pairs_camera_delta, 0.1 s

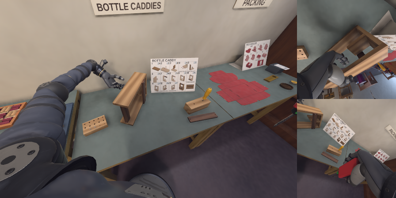R 480 2 286, 0 68 73, -15 -72 67, 32, tips -5 22 121, 23 65 124, 6 72 125, -12 76 122, -27 68 109. L -175 -114 687, 96 21 -20, 0 -68 -73, 40, tips 15 -20 124, 24 -75 126, 7 -74 125, -10 -40 66, -21 -39 59. Base. Head 20 47. Camera 654, 0 -68 -73

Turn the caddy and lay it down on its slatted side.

R: position x=-1 y=+0 z=-2 rotation rx=+0.0 ry=+0.1 rz=-0.1 grip=-15 thumb thumb_x=+13 thumb_y=+33 thumb_z=-8 index index_x=-2 index_y=-16 index_z=-6 middle middle_x=+0 middle_y=-12 middle_z=-5 ring ring_x=+1 ring_y=-4 ring_z=-1 little little_x=+0 little_y=+0 little_z=+0 | L: position x=+9 y=+7 z=+10 rotation rx=+0.1 ry=-0.1 rz=+0.0 grip=+1 thumb thumb_x=+0 thumb_y=+0 thumb_z=+0 index index_x=+0 index_y=-1 index_z=+0 middle middle_x=+0 middle_y=+0 middle_z=+1 ring ring_x=+0 ring_y=+0 ring_z=-1 little little_x=+0 little_y=+0 little_z=+0 | base forward=+0 left=+0 turn_left=+0.0
